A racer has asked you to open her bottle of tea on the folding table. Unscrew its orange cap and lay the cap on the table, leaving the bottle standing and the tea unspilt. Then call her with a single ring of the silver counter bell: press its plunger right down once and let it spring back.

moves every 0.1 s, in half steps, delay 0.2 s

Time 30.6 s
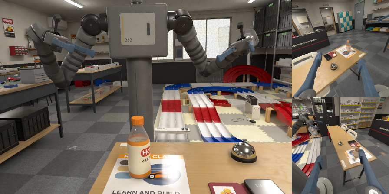C512 R432496464586535464466486407124e371533545 L588504470440527425431530566124e592528582

hold
R503504496 L495500494
R505508493500502500500 L487502484
R511518483 L472504465
R516530476502504499500 L457508444
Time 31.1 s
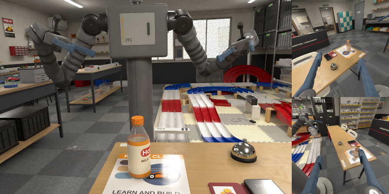C512 R432496464586535464466486407124e371533545 L588504470440527425431530566124e592528582

R525544462501508497500 L439510419
R533558451501510497500 L424512402
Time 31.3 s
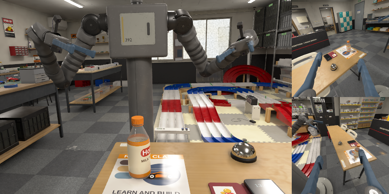C512 R433497463586535463466486407124e372534545 L586504468440527425431530566124e592529581

R539568441501512497500 L412514393e502530413
R543574436502512499500 L405514387
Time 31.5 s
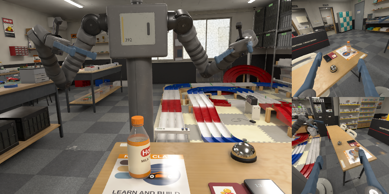C512 R434500460586535462465487407124e373535545 L582505462440527425431530566124e593530577

R545578431504514498500e557532493 L400516388
R547580430504514498500e562532492 L397516389500500500497
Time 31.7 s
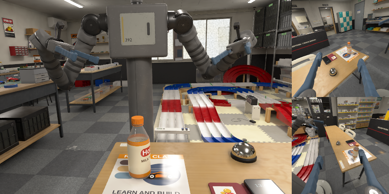C512 R437505456585534460462488408124e377537546 L576506454440527425431530566124e593532571

R547580430503516496500e566532492 L395516390
R547580430501516497500e565530491 L391518392503500496490
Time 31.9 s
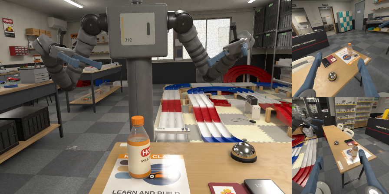C512 R441511451584534458459489410124e380539545 L568507445440527425431530566124e593535563

R547580430501516497500e567528490 L390520395506504495500
R548582427502516499500e569526486 L388520399511506492482
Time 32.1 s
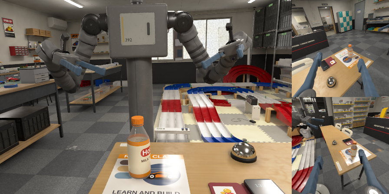C512 R444517445583533455455490411124e385542544 L560509437439527425431530566124e592537555

R548582427504516498500e570524483 L387522401515508490500e490494361
R548580427504516498500e574522481 L383524403518510486493e487484355
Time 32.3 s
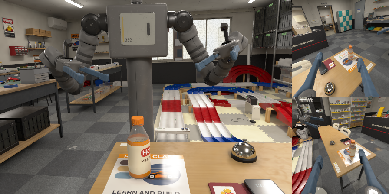C512 R448524440581532452452490413124e390544544 L551510428439528426432530567114e591538546

R548580427504516498500e577520482 L383526406521514484500e483474348
R549580429501516497500 L380528409525516482492e479462344
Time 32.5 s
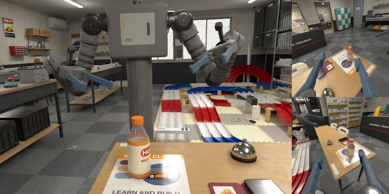C512 R452530434580532449448491415124e396546542 L542512420438532428434529570106e591538536

R549580429501518497500 L380532414528518481500e472450339
R550578428503518496500 L378534418531520477493e464438336
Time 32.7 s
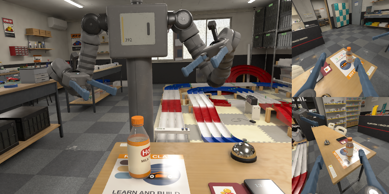C512 R456536428578532446445493417124e401548541 L533514413437538432438528573099e590536524

R549578427504520498500 L380536423534522475500e455426336
R549576427504520498500 L381536429535524472492e455406341
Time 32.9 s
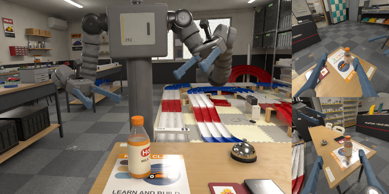C512 R459542423576531443442493419124e408549539 L524516406436545438443525578091e588533512

R549574427503520496500 L388540437537526472500e451394347
R549570429503522496500 L396542444539526471496e437392359
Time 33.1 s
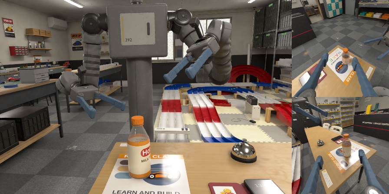C512 R463549417573531440438495422124e414550537 L514519399436555446449522583084e585528499

R547562435504522495500 L410544453538524473500
R540552443503520496500 L422542464534522475500
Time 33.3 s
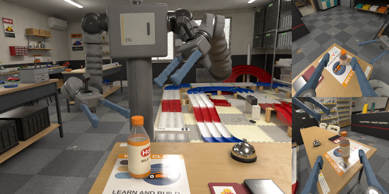C512 R467554411570531436434496425124e421550535 L505522394436564457457517589076e581520487

R533540455504518498500 L440536473526518482500
R523528467504514498500 L458530481519512485500
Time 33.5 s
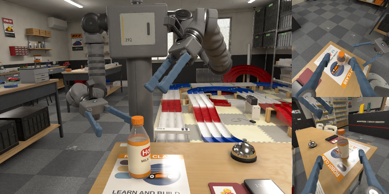C512 R471560406567531432430498429124e427550533 L497526390439573468464510593072e576512476

R516516478502510499500 L476522488513508491500
R508508489 L487512493506504495500
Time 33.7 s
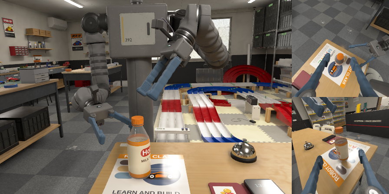C512 R474563402564530429426499432124e432550531 L492529387442578478470504595072e569506470

hold
hold
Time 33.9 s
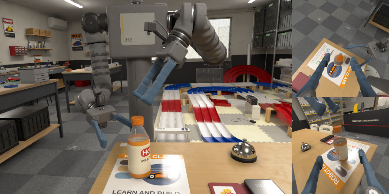C512 R476565400562531428424500435124e435549530 L489531386444581483472500596072e566502466

hold
R502500499
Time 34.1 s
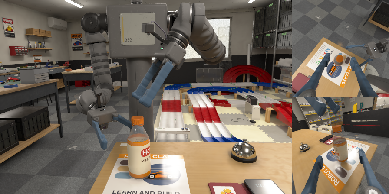C512 R476565399561531427423500436124e436549530 L489531386444582485473500596072e564501466

R503502494 L497504499
R509506486 L495510498
R520510474 L492520497
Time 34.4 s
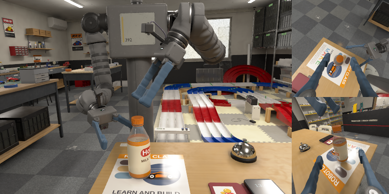C512 R476565399561531427423500436124e436549530 L489531386445582485473500596072e564501466

R531516461e506492461 L486532496
R544520445e504490444 L484544495
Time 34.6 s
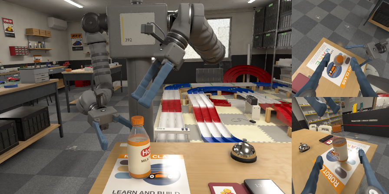C512 R477566398561531427423500436124e436549530 L488532386445582485473500596072e564501466

R550526435500500500482 L483552493500500500494e488510504
R550526435 L486552496e493508504
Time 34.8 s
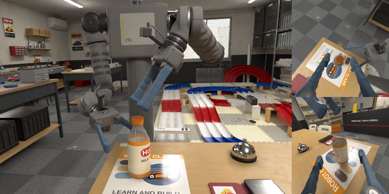C512 R479567395561531427423500436124e437549527 L487535385445582485473500596072e563502466

R547524444500500500464 L491548496500500500484
R536518456 L495536498
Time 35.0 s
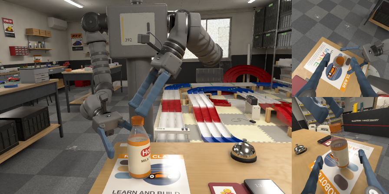C512 R483569390561530427424500436124e437548522 L486539385445582485473500596072e562503466

R524512469e502488465 L496526500
R515508481e496494480 L498516501
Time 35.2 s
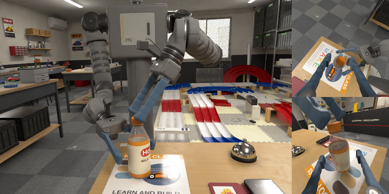C512 R487571385562530427424500435095e439546517 L485543385445582485473500596056e561504466

L500508500
hold
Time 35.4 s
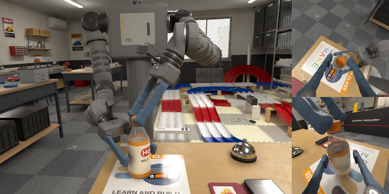C512 R489572383561530427424500435088e440545514 L485545384445582485473500596056e561504466

R500500500500500500467
R500500500
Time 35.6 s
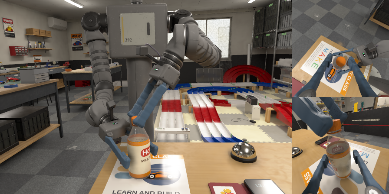C512 R489572382561530427424500436088e439545512 L485545385445582485473500596056e561505467

hold
hold
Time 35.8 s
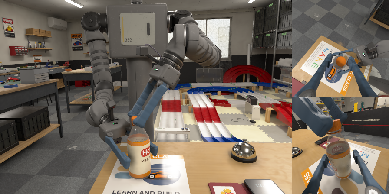C512 R489572382561530427424500436088e439545512 L485545384445582485473500596056e561505467

hold
hold
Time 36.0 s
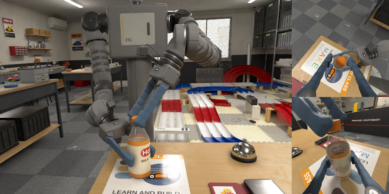C512 R489572382561530427424500436060e439545512 L485545384445582485473500596056e561505467

hold
hold
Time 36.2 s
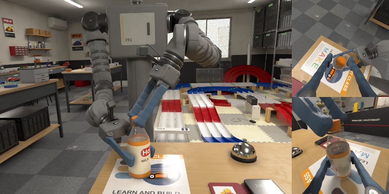C512 R489572382561530427424500436060e439545512 L485545384445582485473500596056e561505467

hold
L499500503500500500469
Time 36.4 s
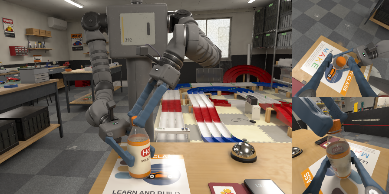C512 R489572382561530427424500436060e439545512 L485545384445582485473500596056e561505467

hold
hold
L500500500
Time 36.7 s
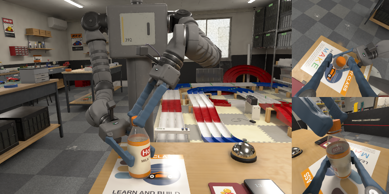C512 R489572382561530427424500436060e439545512 L485545385444582485473500596056e561505467

hold
hold
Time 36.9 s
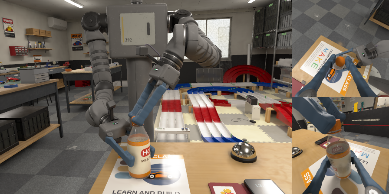C512 R490572382561530427424500436060e439545512 L485545385445582485473500596032e561505467

L502500499500498500500
L501500497500486500493
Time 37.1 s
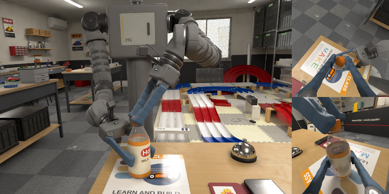C512 R490572382561531427424500436060e439544512 L485545385444582485473500596031e561505467

L503500496500470500500
R498500501500502500500 L503500494499446498500e531522520
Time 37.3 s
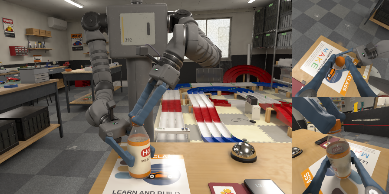C512 R490572382561531427424500435060e439544512 L485545385445582485473499596031e561505467

L504498491499420498500e542516521
L505500493500402500500e537514519
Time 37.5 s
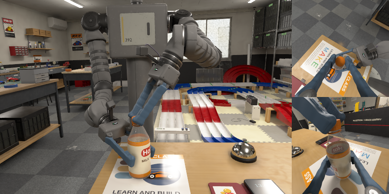C512 R490572382563530429425500434060e438544511 L485545385446582481467500594031e561506468

L507500492498390501500e523502508
L505498493498390501500e516466483
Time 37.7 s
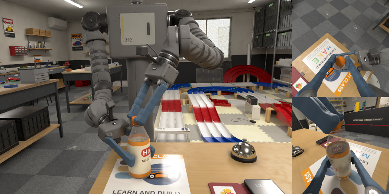C512 R490572382563531429425500434060e438544511 L485545384451582471448500586031e564507469

L503498494498396501500e512412453
L504500495498400501500e495366430
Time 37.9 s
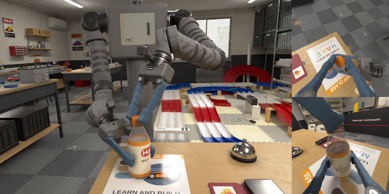C512 R490572382562530427424500435060e439544512 L485545384462582458425500567031e567508470

L510500497498394501500e459344422
L514500497498384501500e415352429
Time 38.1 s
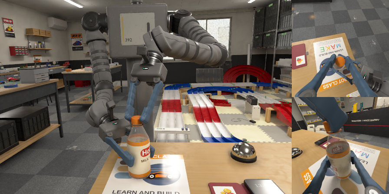C512 R489572382561530427423500436060e439545513 L485545383476583449410500543031e568504468

R504500500 L515500499498376501500e373370443
L515502499500372500500e342388461
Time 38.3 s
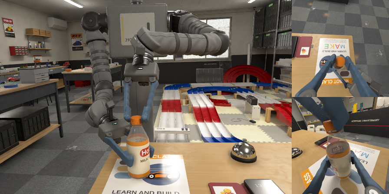C512 R489572382561529427423500436060e439545513 L486545383491582444401500517031e566492462

L516502501499372498500e320408480
L515502503499374498500e309430501
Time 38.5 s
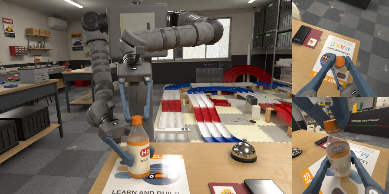C512 R489572382561530426423500436060e439545513 L487545383509583444401500484031e558481456

L512500505497384499500e316464520
L509500504496398497500
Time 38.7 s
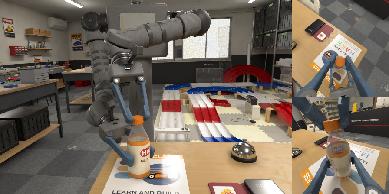C512 R489572382561530427423500436060e439545513 L488545383528583451413501452031e545473454

L505500504496420497500
L503502505496440497500
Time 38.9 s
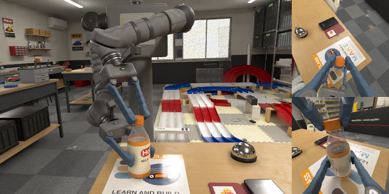C512 R489572382561531427423500436060e440544512 L489545384542583462432501427031e530468455

L503502505496462500500
L502502504496480500523
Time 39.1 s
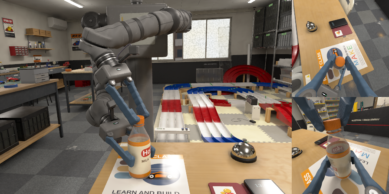C512 R490572382561531427423500436060e440544512 L489545384549583473450501414031e517469458

L501502502497492499500
hold
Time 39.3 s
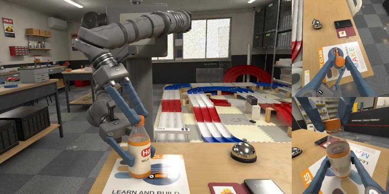C512 R490572382561530427423500436060e440545512 L489545384552583477459501409031e508472462

hold
hold
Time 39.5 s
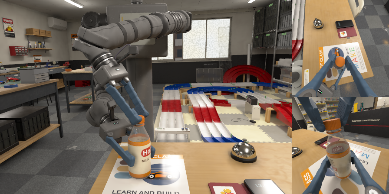C512 R490572382561530427423499436060e439545512 L489545385552582478460501408031e506473463

hold
L497500499500502500500
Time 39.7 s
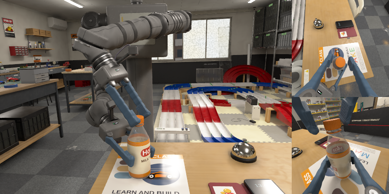C512 R489572382561530427423500436060e439545512 L489545384553582478461500408054e505473463

L499500498500514500500
L498498496500530500500
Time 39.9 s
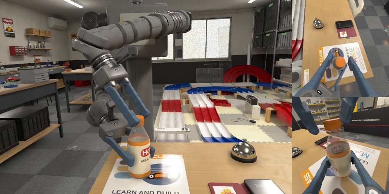C512 R489572382561530427423500436060e439545512 L489545384553582477460500408054e505473463

L500498496500546500500
L497496495500568500500
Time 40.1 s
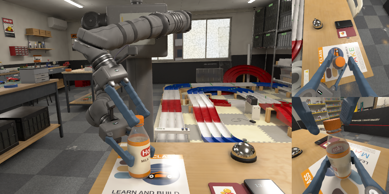C512 R489572382561530427423500436060e439545512 L489545384552582476457500410054e506473463

L495496496500584500500e639436459
L495498496501602502500e646430468
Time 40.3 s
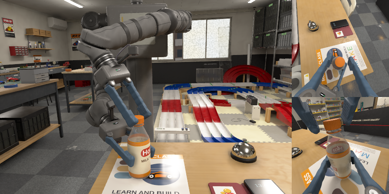C512 R489572382561530427423500436060e439545512 L489545384549582469446500416054e514470459

L493500499501620502500
L490502503503638501500
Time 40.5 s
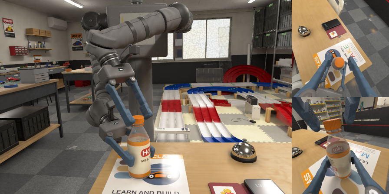C512 R489572382561530427423500436060e439545512 L489544383540581458428500431054e525466455

L488500504504650503500
L487498505503650501500
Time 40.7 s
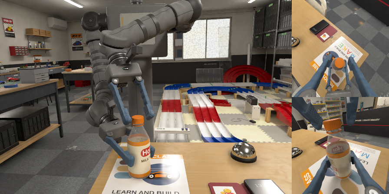C512 R489572382561530427423500436060e439545512 L488545382525581448410500457054e536461453

L488496507501636502500
L489498506499620503500
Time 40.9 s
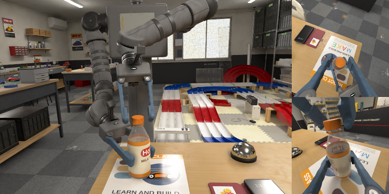C512 R489572382561530427423500436060e439545512 L487545383503582443400501496054e551458453

L491498505499608503500
L494498501499598503500
